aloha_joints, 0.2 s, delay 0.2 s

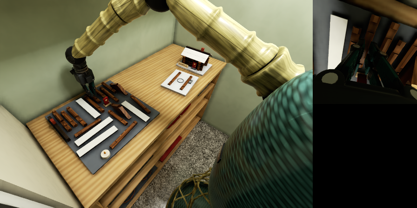R joints 118 2 18 69 -21 -53 30, 924 -103 65, -1 0 -100, -17 -99 0, 12. Torso joints 655. Base. Camera 285 261 639, 33 -61 -73, -87 -50 3
[2.058, 0.037, 0.314, 1.207, -0.370, -0.917, 0.521, 0.11, 0.655, 0.000, 0.000, 0.000]

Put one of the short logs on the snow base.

[2.045, 0.034, 0.308, 1.193, -0.371, -0.910, 0.525, 0.11, 0.655, 0.000, 0.000, -0.001]
